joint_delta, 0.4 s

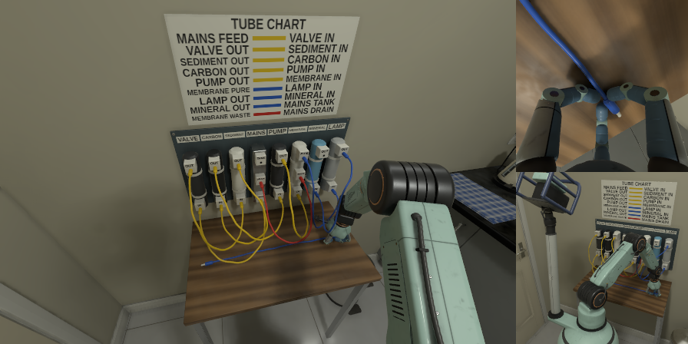R joints 20 47 93 8 24 35, 528 -203 800, 16 -5 -99, 47 -88 12, 13, tips 0 -11 132, 15 8 133, -14 8 132. Torso joints 281. Base. Head -8 36. Camera 59 198 1547, 80 -11 -59, -14 -99 0

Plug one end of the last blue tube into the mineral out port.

R500502499499499501496t500506501i500500500m500500500 B500500500 E500500
